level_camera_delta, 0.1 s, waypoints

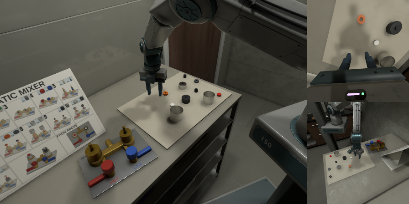R -32 479 672, 0 100 0, 95 0 -30, 42. Base. Camera 571, -5 62 78, 100 8 0

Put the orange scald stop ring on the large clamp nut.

R542524579500465500500 B500500500
